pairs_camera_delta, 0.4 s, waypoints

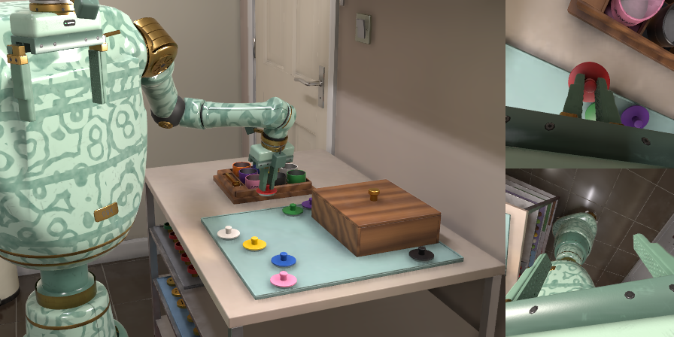R -252 -89 871, 0 95 32, -57 26 -78, 110. L 37 44 1738, -13 86 49, 85 -17 51, 15. Base. Camera 670, -1 -95 -32

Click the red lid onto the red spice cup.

R: position x=+0 y=+0 z=+0 | L: position x=+28 y=-81 z=+137 rotation rx=+1.1 ry=+22.6 rz=+6.7 grip=-6
